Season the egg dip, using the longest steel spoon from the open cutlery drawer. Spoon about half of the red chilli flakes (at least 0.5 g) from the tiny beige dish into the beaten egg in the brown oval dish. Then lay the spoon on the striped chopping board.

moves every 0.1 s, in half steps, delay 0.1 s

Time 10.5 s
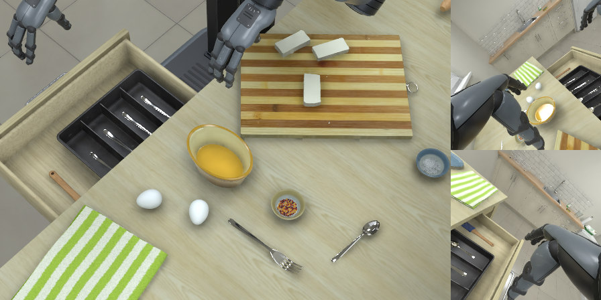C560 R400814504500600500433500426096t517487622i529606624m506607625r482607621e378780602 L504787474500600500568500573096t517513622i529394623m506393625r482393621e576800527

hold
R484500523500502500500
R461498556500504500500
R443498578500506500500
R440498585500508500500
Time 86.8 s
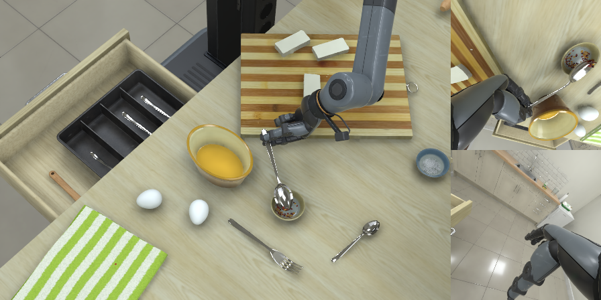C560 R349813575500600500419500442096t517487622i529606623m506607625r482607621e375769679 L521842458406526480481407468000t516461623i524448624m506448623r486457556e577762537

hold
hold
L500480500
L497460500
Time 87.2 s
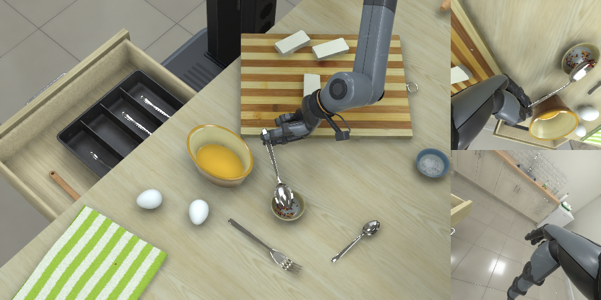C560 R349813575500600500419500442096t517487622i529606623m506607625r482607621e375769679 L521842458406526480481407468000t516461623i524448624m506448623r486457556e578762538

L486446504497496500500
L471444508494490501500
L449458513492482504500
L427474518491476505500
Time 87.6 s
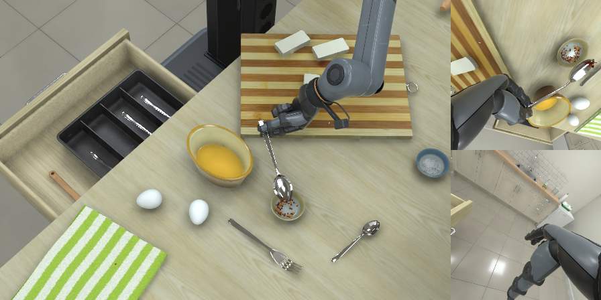C560 R349813575500600500419500442096t517487622i529606623m506607625r482607621e375769679 L517831459407525474483406469000t516461623i524448624m506448623r486457556e580759544

L417482521489474507500
L416486522489472507500
L418486529493476505500
L423490539499482504500
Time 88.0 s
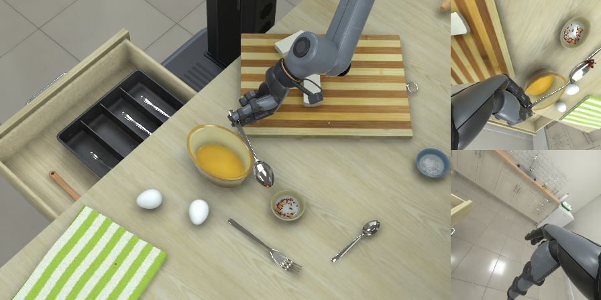C560 R349813575500600500419500442096t517487622i529606623m506607625r482607621e375769679 L499827463413519455493404474000t516461623i524448624m506448623r486457556e580756549

L428494545503488502500
L429496551506492502500
L430496552506494502500
L433494549509494502500
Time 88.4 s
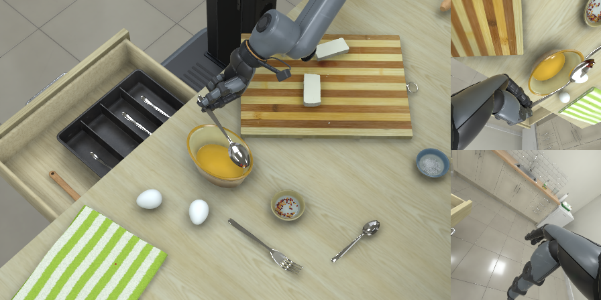C560 R349813575500600500419500442096t517487622i529606623m506607625r482607621e375769679 L483826473417519447497405470000t516461623i524448624m506448623r486457556e577752547

L448484530522494505500
L465476508535496507500
L486468486541498510500
L500466472545500511500
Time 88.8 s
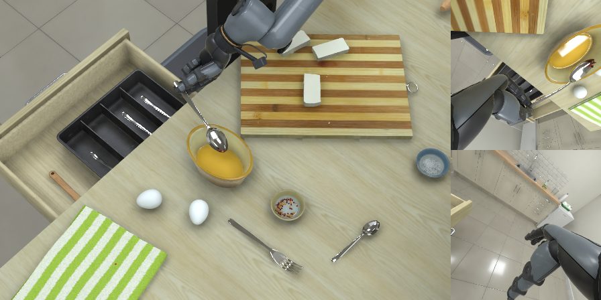C560 R349813576500600500419500442096t517487622i529606623m506607625r482607621e375769679 L473822479418526448502412453000t516461623i524448624m506448623r486457556e574752542

L506464467545502511500
L506464467545500511500
L506466461545500511500
L508472458545500511500
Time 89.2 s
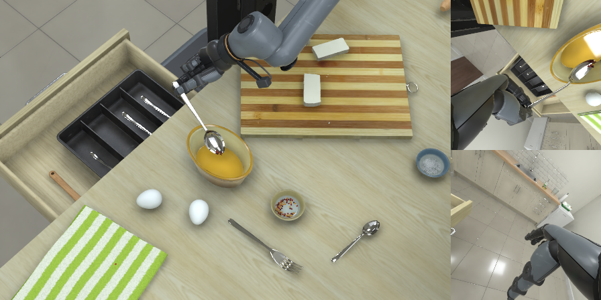C560 R349813575500600500419500442096t517487622i529606623m506607625r482607621e375769679 L475814472416536459508434425000t516461623i524448624m506448623r486457556e572757533

L509480451545500511500
L511486445545500511500
L511488445545500511500
L511488445545498511500
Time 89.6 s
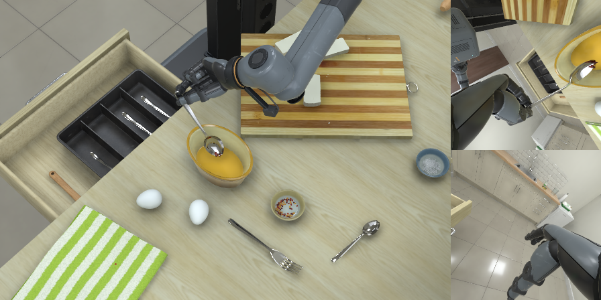C560 R349813575500600500419500442096t517487622i529606623m506607625r482607621e375769679 L477810461413541474511465407000t516461623i524448624m506448623r486457556e566767520

L509488443545498511500
L510488446543500511500
L506494467525500507500
hold
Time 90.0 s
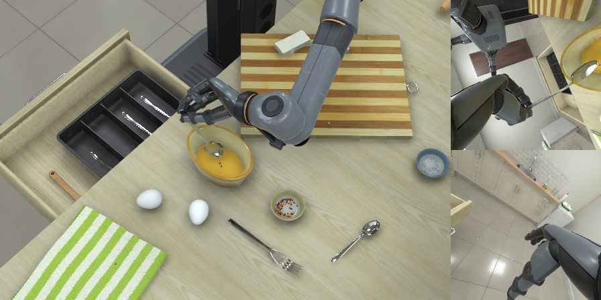C560 R349813575500600500419500442096t517487622i529606623m506607625r482607621e375769679 L479808450410541488512497401000t516461623i524448624m506448623r486457556e557779510

L502498501500498500500
hold
hold
hold
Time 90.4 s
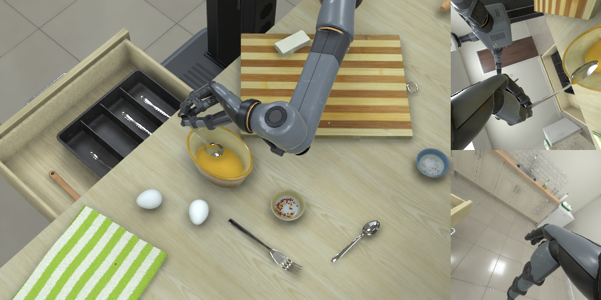C560 R349813576500600500419500442096t517487622i529606623m506607625r482607621e375769679 L479807450410541488513499401000t516461623i524448624m506448624r486457556e557779510

hold
hold
hold
hold
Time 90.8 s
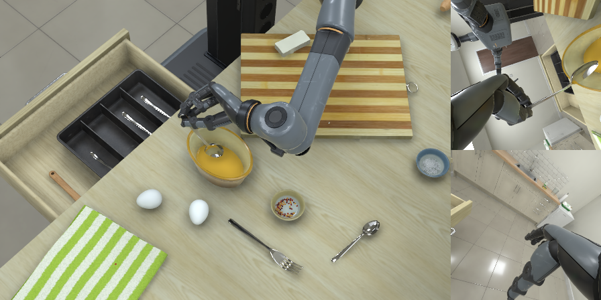C560 R349813575500600500419500442096t517487622i529606623m506607625r482607621e375769679 L479808450410541487513498401000t516461623i524448624m506448624r486457556e557779510

L513468510481494498500
L529442518464490494500
L558454518458488495500
R501498506 L580484505460490496500
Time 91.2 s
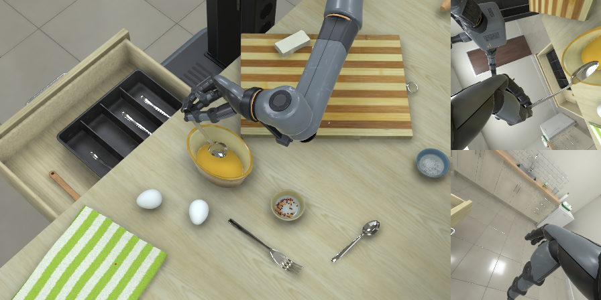C560 R349813575500600500419500442096t517487622i529606623m506607625r482607621e375770679 L483800451411540476518481404000t516461623i524448624m506448624r486457556e566768520

L591506491461490494500
L589520484465490495500e526460554
L579538481473492496500e518482535
R500500500 L569552478477496497500
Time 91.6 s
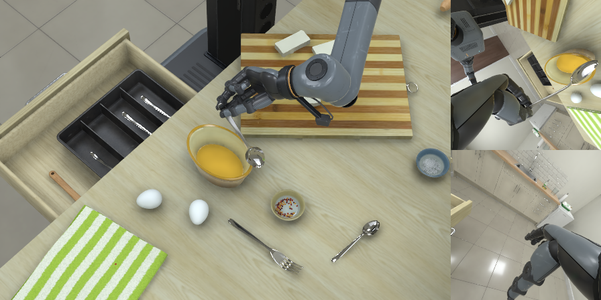C560 R349813575500600500419500442096t517487622i529606623m506607625r482607621e375770679 L503803449415533458525455414000t516461623i524448624m506448624r486457556e572759531

L557564479483496496500
L548566482487496497500
L530560488491498498500
L516548492496498499500
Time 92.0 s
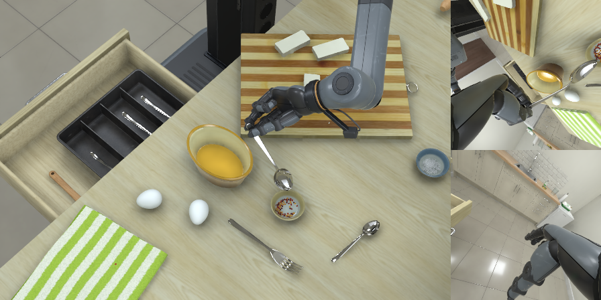C560 R349813575500600500419500442096t517487622i529606623m506607625r482607621e375769679 L514816444417529452526444421000t516461623i524448624m506448624r486457556e572760531

L505526497
L502508501
hold
hold
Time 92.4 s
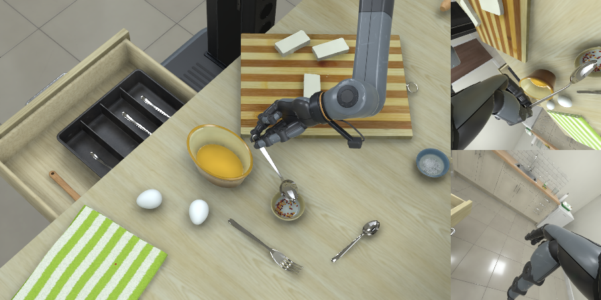C560 R349813575500600500419500442096t517487622i529606623m506607625r482607621e375770679 L515821443417528451527443422000t516461623i524448624m506448624r486457556e572761530

hold
hold
L498510499501500498500
L500522497504500498500
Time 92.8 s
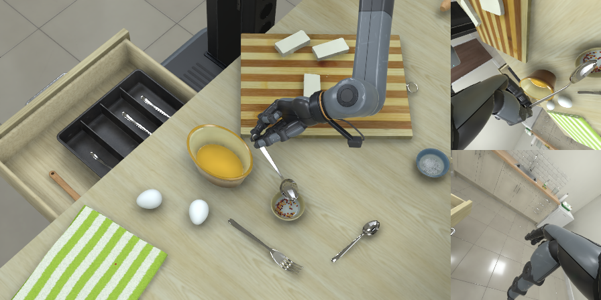C560 R349813575500600500419500442096t517487622i529606623m506607625r482607621e375770679 L516821443417528451527443422000t516461623i524448624m506448624r486457556e572761530

L500528497506500499500
L498528499504500498500
L500524500
L502518501501502498500
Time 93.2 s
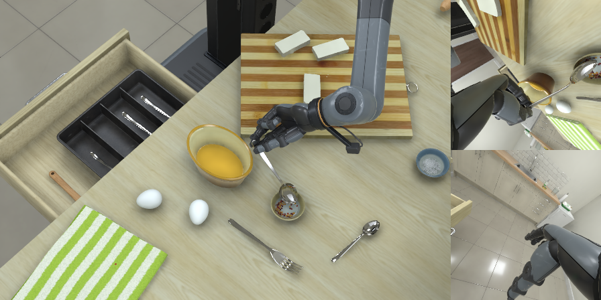C560 R349813575500600500419500442096t517487622i529606623m506607625r482607621e375770679 L515827443418531452526446420000t516461623i524448624m506448624r486457556e571764527

L502510501502514497500
L504506501505526491500
L506504499506530489500
L507504498506530489500
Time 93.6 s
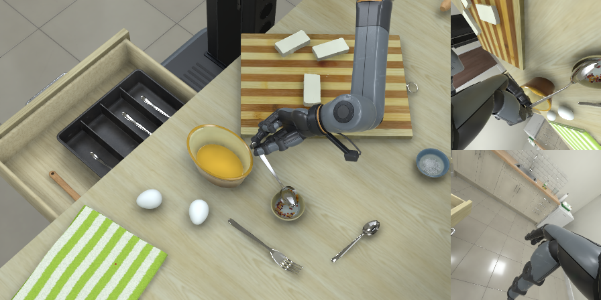C560 R349813576500600500419500442096t517487622i529606623m506607625r482607621e375770679 L516829444414535464513447416000t516461623i524448624m506448624r486457556e569769522

L506504499506530487500
L503504502506528487500
L502504504504528485500
L502504504502528484500
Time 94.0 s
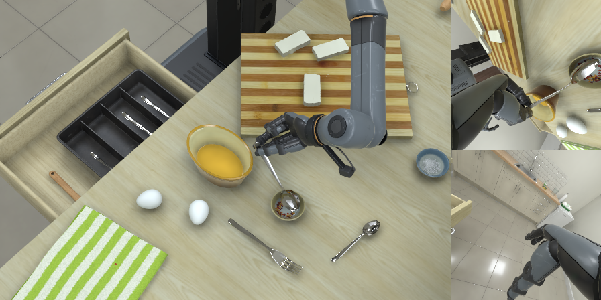C560 R349813575500600500419500442096t517487622i529606623m506607625r482607621e375770679 L517831445412544485489450414000t516461623i524449624m506448624r486457556e563776515

L503504502504528483500
L500506503504528483500
L500506503502528481500
L502506504502528481500
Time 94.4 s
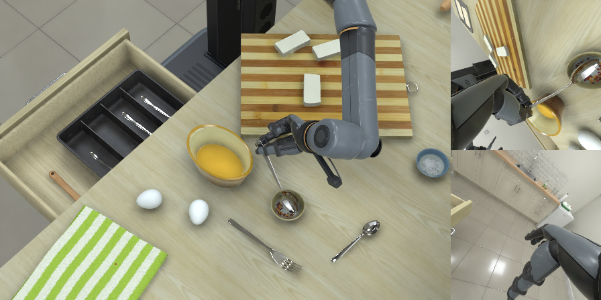C560 R349813575500600500419500442096t517487622i529606623m506607625r482607621e375770679 L518832446417556505465455418000t516461623i524449624m506448624r486457556e556780509

L502504504502524484500
L500502503502522484500e466488485
L503500502501524483500e463470489
L506498505500526484500e464466487
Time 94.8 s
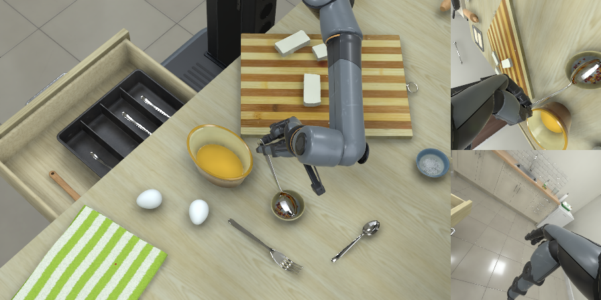C560 R349813575500600500419500442096t517487622i529606623m506607625r482607621e375769679 L519834447427565520445462426000t516461623i524449624m506448624r486457556e548778505

L513500510498528486500e478470495
L521504512496530489500e493478499
L526508513495532493500
L528508512494532495500
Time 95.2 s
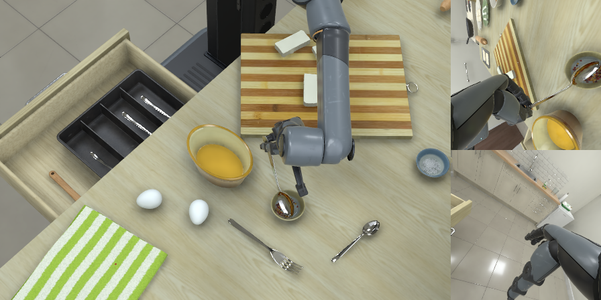C560 R349813575500600500419500442096t517487622i529606623m506607625r482607621e375769679 L523834450439572534427466441000t516461623i524449624m506448624r486457556e546773505

L530508511492532497500
L530506511494532498500
L529506508494532498500
L532508505493532499500
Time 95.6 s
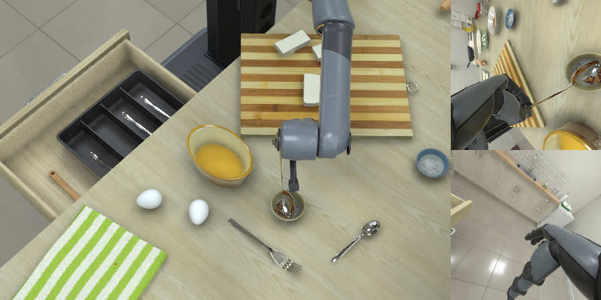C560 R349813575500600500419500442096t517487622i529606623m506607625r482607621e375769679 L530836452450575544414465462000t516461623i524449624m506448624r486457556e549770507

L533508503493532499500
L532508502494532498500
L528506500494532498500
L525506497496532499500
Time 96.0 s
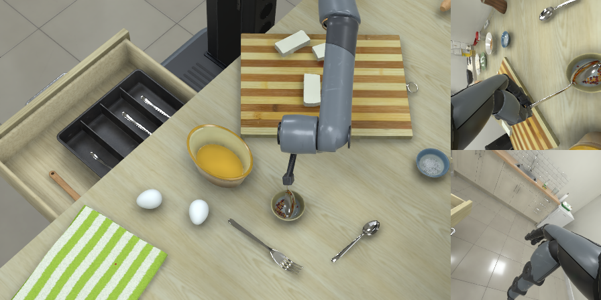C560 R349813575500600500419500442096t517487622i529606623m506607625r482607621e375769679 L537838453462577551408464486000t516461623i524449624m506448624r486457556e553769509

L520504498497532500500
L510496497503530500500
L502492497504522498500
hold
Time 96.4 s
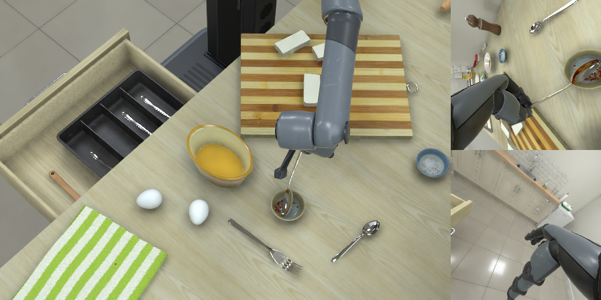C560 R349813575500600500419500442096t517487622i529606623m506607625r482607621e375769679 L541838453475577558407464507000t516461623i524449624m506448624r486457556e553768510

hold
hold
hold
hold
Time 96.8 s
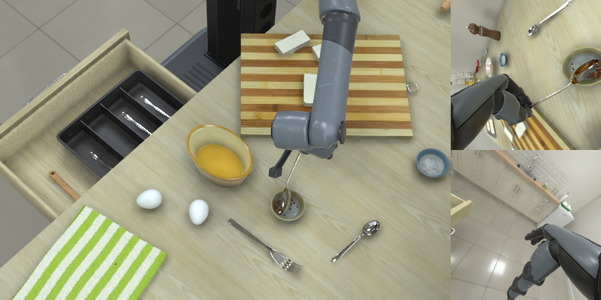C560 R349813575500600500419500442096t517487622i529606623m506607625r482607621e375769679 L541838453476577559407464509000t516461623i524449624m506448624r486457556e553768510

hold
hold
hold
hold
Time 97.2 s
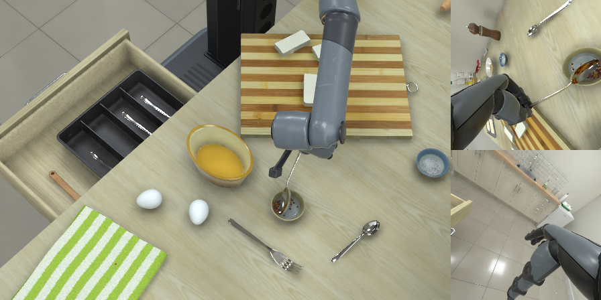C560 R349813575500600500419500442096t517487622i529606623m506607625r482607621e375769679 L541838453476577559407464509000t516461623i524449624m506448624r486457556e553768510

hold
hold
hold
hold
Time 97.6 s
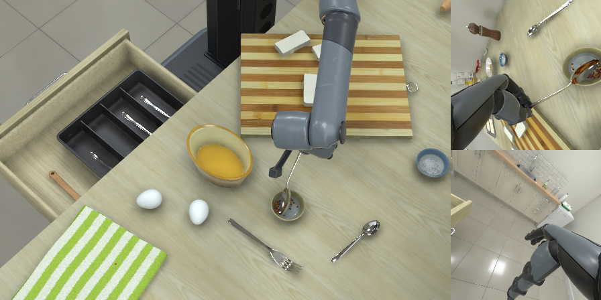C560 R349813575500600500419500442096t517487622i529606623m506607625r482607621e375769679 L541838453476577559407464509000t516461623i524449624m506448624r486457556e553768510

hold
hold
hold
hold
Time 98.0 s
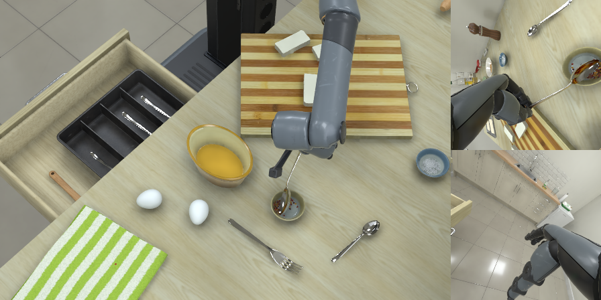C560 R349813575500600500419500442096t517487622i529606623m506607625r482607621e375769679 L541838453476577559407464509000t516461623i524449624m506448624r486457556e553768510

hold
hold
hold
hold
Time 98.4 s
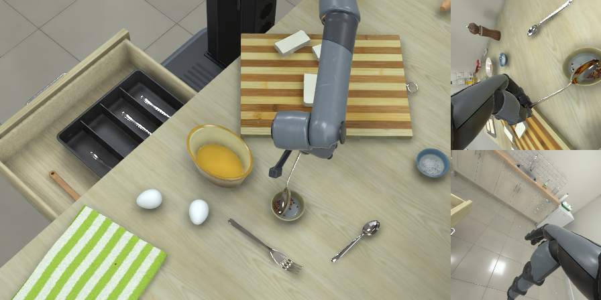C560 R349813575500600500419500442096t517487622i529606623m506607625r482607621e375769679 L541838453476577559407464509000t516461623i524449624m506448624r486457556e553768510

hold
hold
hold
hold
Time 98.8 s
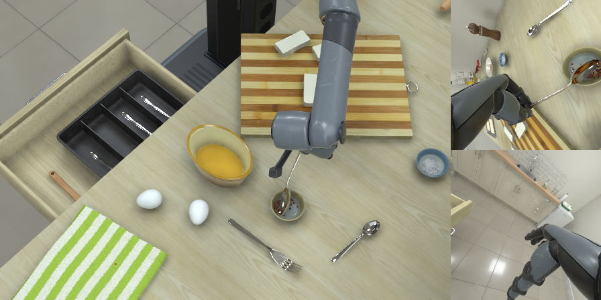C560 R349813575500600500419500442096t517487622i529606623m506607625r482607621e375769679 L541838453476577559407464509000t516461623i524449624m506448624r486457556e553768510

hold
hold
hold
hold
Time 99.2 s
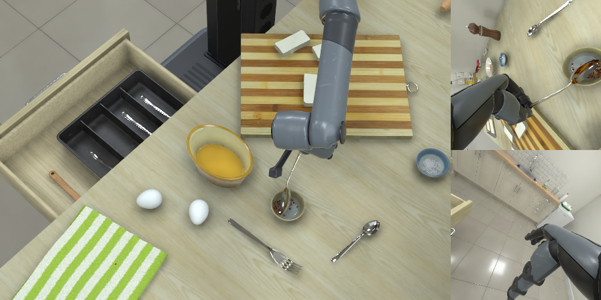C560 R349813575500600500419500442096t517487622i529606623m506607625r482607621e375769679 L541838453476577559407464509000t516461623i524449624m506448624r486457556e553768510

hold
hold
hold
hold
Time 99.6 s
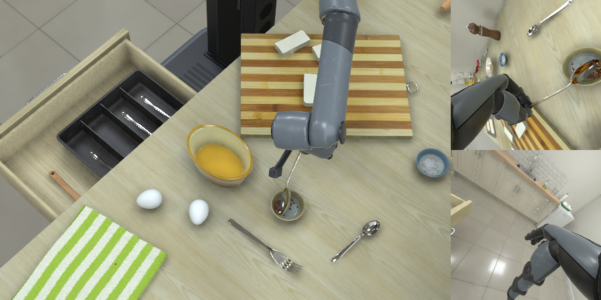C560 R349813575500600500419500442096t517487622i529606623m506607625r482607621e375769679 L541838453476577559407464509000t516461623i524449624m506448624r486457556e553768510

hold
hold
hold
hold
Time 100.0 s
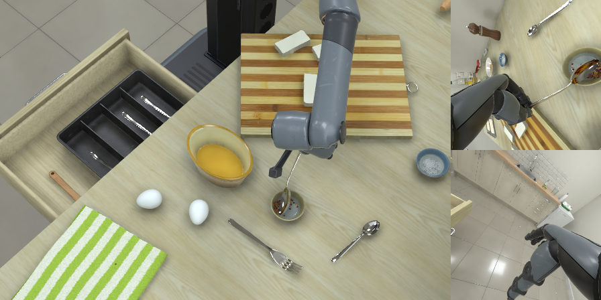C560 R349813575500600500419500442096t517487622i529606623m506607625r482607621e375769679 L541838453476577559407464509000t516461623i524449624m506448624r486457556e553768510

hold
hold
hold
hold
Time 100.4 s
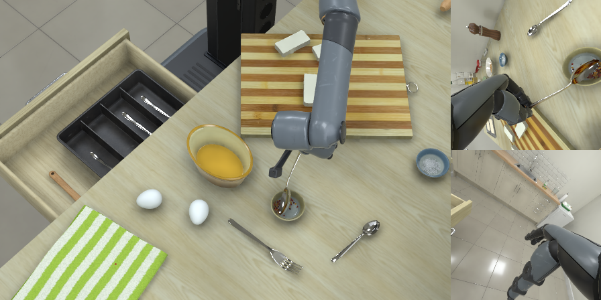C560 R349813575500600500419500442096t517487622i529606623m506607625r482607621e375769679 L541838453476577559407464509000t516461623i524449624m506448624r486457556e553768510

hold
hold
hold
hold
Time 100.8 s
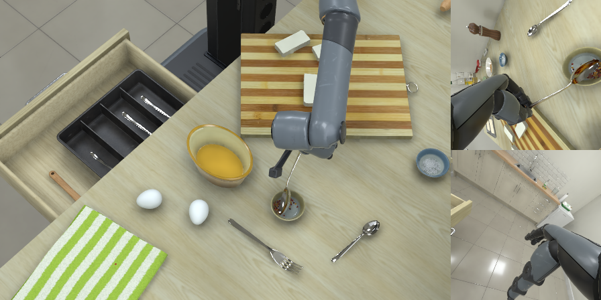C560 R349813575500600500419500442096t517487622i529606623m506607625r482607621e375769679 L541838453476577559407464509000t516461623i524449624m506448624r486457556e553768510

hold
hold
hold
hold
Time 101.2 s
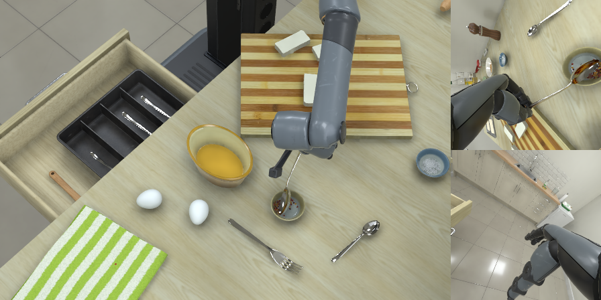C560 R349813575500600500419500442096t517487622i529606623m506607625r482607621e375769679 L541838453476577559407464509000t516461623i524449624m506448624r486457556e553768510

hold
hold
hold
hold
